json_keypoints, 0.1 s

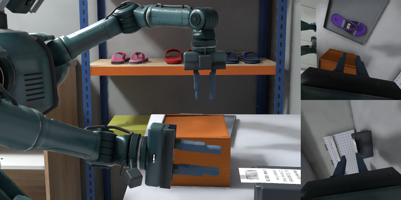R 535 -288 103, 99 -7 -8, -8 1 -100, 30. L 542 135 154, 2 0 -100, 100 1 2, 28. Base. Camera 477 -1039 346, -7 98 -17, 100 7 -1
{"right": {"points": [415.8, -279.0, 111.9, 537.1, -288.1, 127.5, 533.2, -287.5, 77.7]}, "left": {"points": [539.4, 135.7, 273.7, 566.0, 135.5, 154.2, 518.0, 135.1, 153.2]}, "base": [0.0, 0.0, 0.000]}

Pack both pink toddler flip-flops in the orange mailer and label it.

{"right": {"points": [433.5, -277.8, 82.6, 553.6, -286.7, 105.7, 552.8, -286.3, 55.8]}, "left": {"points": [539.3, 135.8, 273.5, 565.9, 135.6, 154.0, 517.8, 135.3, 153.0]}, "base": [-0.1, 0.1, 0.000]}
